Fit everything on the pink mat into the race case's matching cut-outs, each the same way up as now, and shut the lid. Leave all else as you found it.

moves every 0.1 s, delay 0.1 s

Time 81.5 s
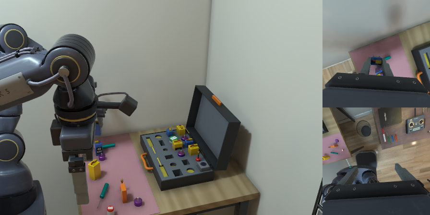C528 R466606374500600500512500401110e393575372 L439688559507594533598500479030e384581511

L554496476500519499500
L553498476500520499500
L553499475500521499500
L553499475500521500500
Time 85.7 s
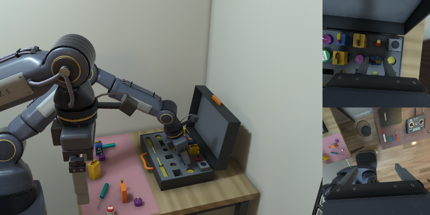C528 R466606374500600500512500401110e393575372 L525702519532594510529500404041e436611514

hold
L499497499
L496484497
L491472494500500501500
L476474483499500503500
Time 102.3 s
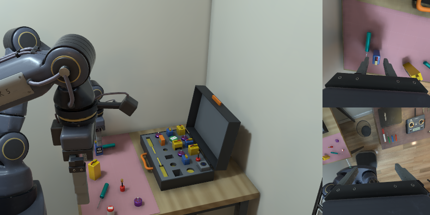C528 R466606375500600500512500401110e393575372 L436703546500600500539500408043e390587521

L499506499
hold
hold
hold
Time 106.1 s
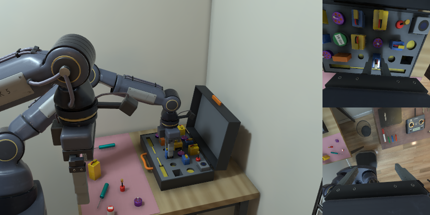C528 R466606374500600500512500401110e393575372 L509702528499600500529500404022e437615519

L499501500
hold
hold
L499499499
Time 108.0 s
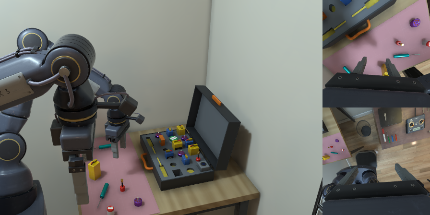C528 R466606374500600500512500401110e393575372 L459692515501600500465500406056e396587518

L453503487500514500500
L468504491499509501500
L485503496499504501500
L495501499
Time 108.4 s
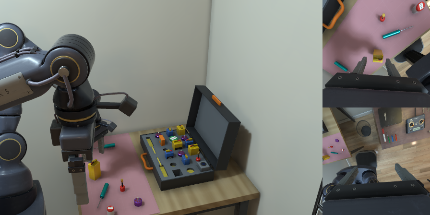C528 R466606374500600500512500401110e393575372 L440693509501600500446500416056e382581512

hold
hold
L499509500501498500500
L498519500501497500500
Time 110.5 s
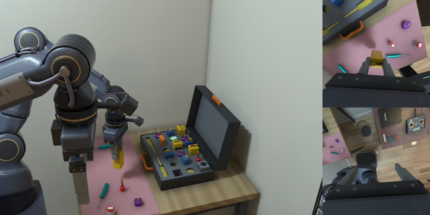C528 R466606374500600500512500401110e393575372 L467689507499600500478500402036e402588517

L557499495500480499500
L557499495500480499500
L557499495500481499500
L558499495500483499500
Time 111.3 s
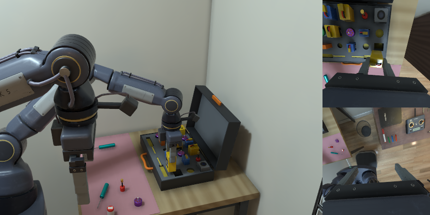C528 R467606374500600500512500401110e393575372 L513690503500600499526500403036e436608511

L510504500501498499500
hold
L499499500
hold
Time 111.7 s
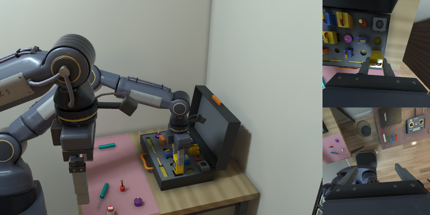C528 R466606374500600500512500401110e393575372 L517692503500600500529500404036e441613508

hold
L498501500
L498504499
L498505499
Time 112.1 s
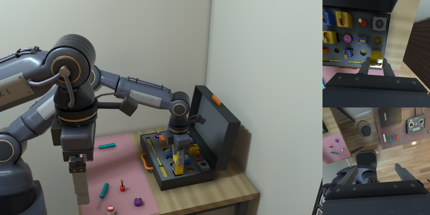C528 R466606374500600500512500401110e393575372 L517692503500600500529500404036e441613508

L498505499
L499503500
hold
hold
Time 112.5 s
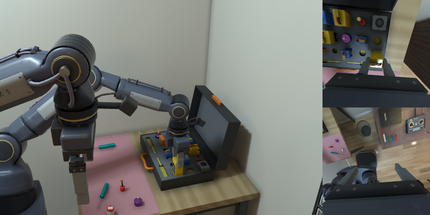C528 R466606374500600500512500401110e393575372 L516694503500600500529500404036e441613509

hold
L499505500
L499512500
L499516500
L499514500500499500500
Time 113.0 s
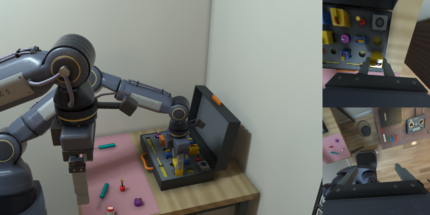C528 R466606374500600500512500401110e393575372 L516698503500600500529500404036e442615509

L499509500
L498506499500500500511
L498504499
hold
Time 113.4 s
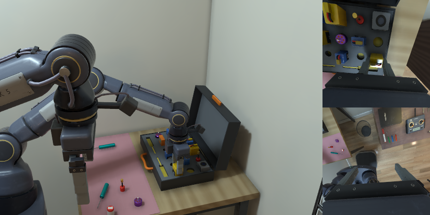C528 R466606374500600500512500401110e393575372 L516702503500600500529500404036e443616509

hold
L500499500
hold
hold
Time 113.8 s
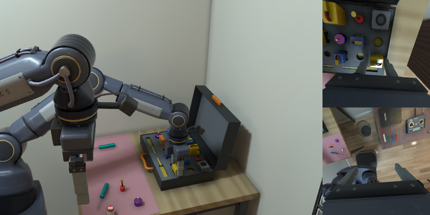C528 R466606374500600500512500401110e393575372 L516703503500600500529500404047e443616509

hold
hold
L498483499
L494467496500499499500
L481464484501498498500e479471500
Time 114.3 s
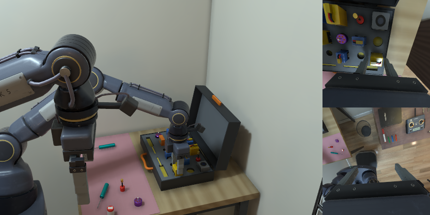C528 R467606374500600500512500401110e393575372 L516696502501600500530500405047e441613509

L467475472501497497500
L459484465502497495500
L456493463502496494500
L455500462502495495500
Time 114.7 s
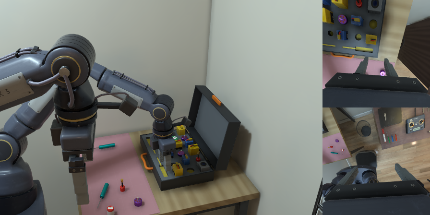C528 R466606374500600500512500401110e393575372 L500689489507600503534500406047e428597507

L456508463501495495500
L461520467501496495500
L467530473502497496500
L480531483501498497500
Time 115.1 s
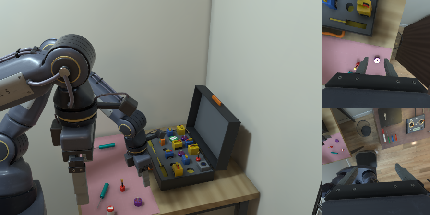C528 R466606374500600500512500401110e393575372 L484697475514599506540500408047e421590500

L490527492500498498500
L496515498
hold
hold
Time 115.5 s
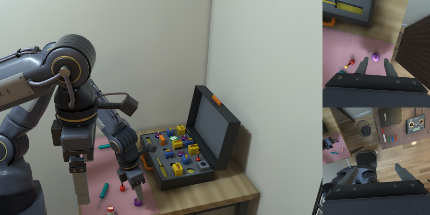C528 R466606374500600500512500401110e393575372 L482704473516598507542499409047e424591498

hold
L500500500
L500505501501500500500
L499513501
L499518501
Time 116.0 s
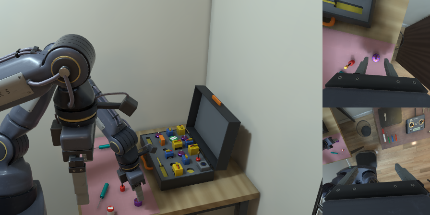C528 R466606374500600500512500401110e393575372 L482706473516598507542500409047e425592498

L499518500e512510498
L499514500500500500472
L499508500
L499503501
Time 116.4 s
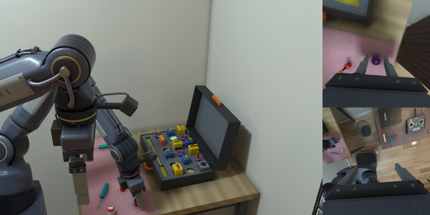C528 R466606374500600500512500401110e393575372 L482713473516598507542500409046e429595496

L499501500
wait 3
L499500500500500500490
hold
hold
L500484501
L502468502500501500500
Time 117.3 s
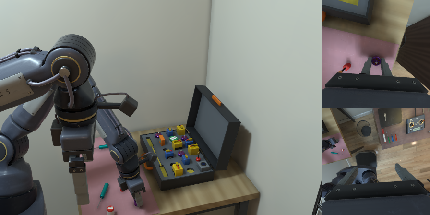C528 R466606374500600500512500401110e393575372 L482713473516598508542500409027e430595496

L508455506500502500500
L516452512500502500500
L526459519500503500500
L535467525500503500500
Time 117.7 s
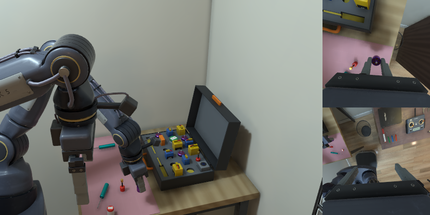C528 R466606374500600500512500401110e393575372 L486697476516598507540500408026e421591501

L540479528500503500500
L543488531500504500500
L544495532500504499500
L546499533500503499500
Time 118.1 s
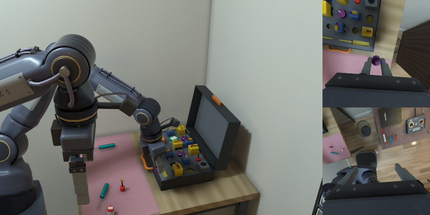C528 R466606374500600500512500401110e393575372 L505686490516599506534500406026e428597506

L545504532500503499500
L544509531500503499500
L537520526
L527529519501502499500e524536505
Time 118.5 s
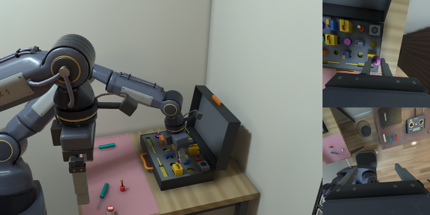C528 R466606374500600500512500401110e393575372 L522688502516599505530500405026e438608507

L514530510
L504523503
L499513500
hold
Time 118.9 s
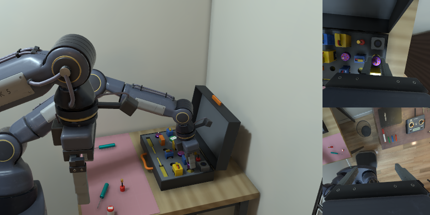C528 R466606374500600500512500401110e393575372 L529701507517598505529500404026e445619509

hold
hold
L499500499
L499502498
L499504499500500501500
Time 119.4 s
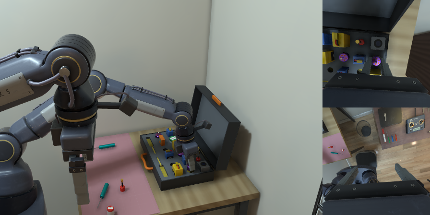C528 R466606374500600500512500401110e393575372 L529701507517598505529500404026e445619509

L499505499
L499505500
L499503500500500500510
L499502500500500500507
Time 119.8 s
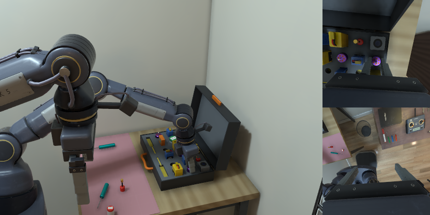C528 R466606374500600500512500401110e393575372 L529704507516599505529500404026e446620509

hold
hold
hold
hold
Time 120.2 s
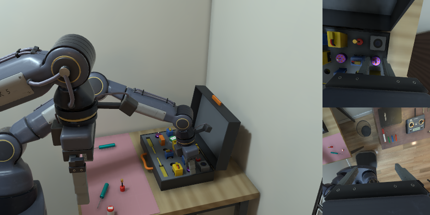C528 R466606374500600500512500401110e393575372 L529704507516599505529500404033e446620509

hold
hold
L497484499
L494469496
L480463487499501501500
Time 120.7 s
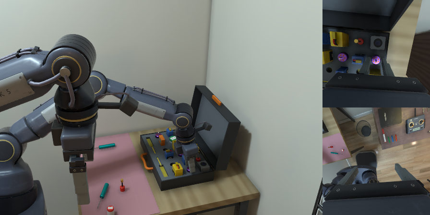C528 R466606374500600500512500401110e393575372 L528698506516599505529500404033e444617508

L465470478499502502510
L456480472499502502500
L453489468499502503500
L451495468499502504500
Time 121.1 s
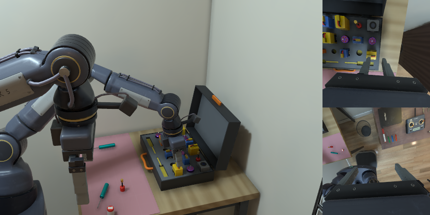C528 R466606374500600500512500401110e393575372 L512689495513599504526500403039e432602508

L450497467499502504500
L450499468499502504500
L449500467499503504500
L450501468499503504500e480486498
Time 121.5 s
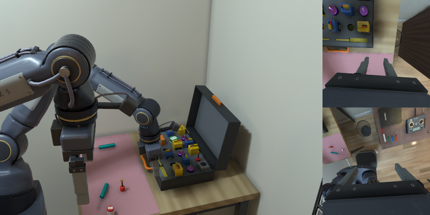C528 R466606374500600500512500401110e393575372 L493689483509600502523500403043e424595506

L450502468499502504500
L451505468499502504500
L452510469499502504500
L457520472499502503500
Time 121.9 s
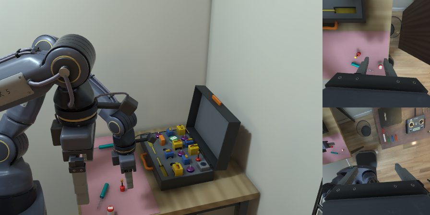C528 R466606374500600500512500401110e393575372 L473690469504600501520500402043e416589504

L464528477499502503500
L476530485
L489525493499501501500
L496514498
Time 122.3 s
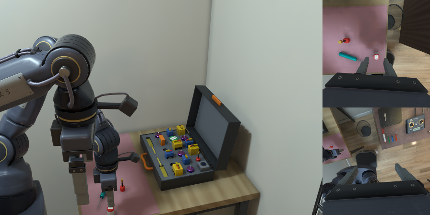C528 R466606374500600500512500401110e393575372 L460702461501600500517500402043e418588500

L498504500
hold
hold
L500513500501500501500
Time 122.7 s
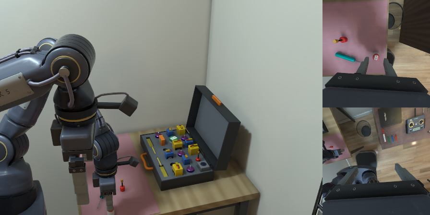C528 R466606374500600500512500401110e393575372 L459704461501600500517500401043e420589500

L500524501501500501471
L499520501
L499508500
hold
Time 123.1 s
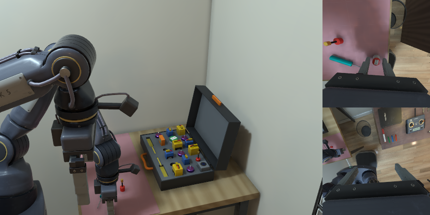C528 R467606374500600500512500401110e393575372 L460711461499600500517501401029e425592498

L499500500
hold
hold
L499500500500500500490
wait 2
L500484501
L502468503
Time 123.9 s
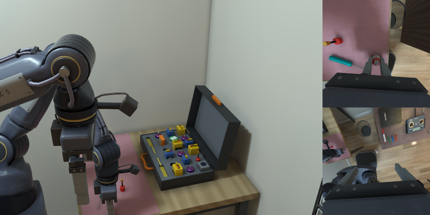C528 R466606374500600500512500401110e393575372 L460711461499600501517501401022e424592498

L508456509500499500500
L516456517500498500500
L526466528500497500500
L534481536e501506516
